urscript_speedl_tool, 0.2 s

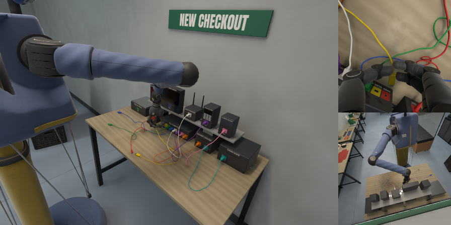R -58 725 1189, 0 100 -1, -96 0 29, 1, tips 0 -14 158, 15 5 159, -15 13 160. Base. Camera 787, 3 45 89, 100 -6 0

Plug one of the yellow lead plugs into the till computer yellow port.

speedl(in_tool([-0.040, -0.015, 0.084, 0.07, -0.04, 1.01]), a=5)
rq_move(255)
set_thumb([0.000, 0.000, 0.000])
set_index([0.000, 0.000, 0.000])
set_middle([0.000, 0.000, 0.000])
set_base([0.000, 0.000, 0.00])
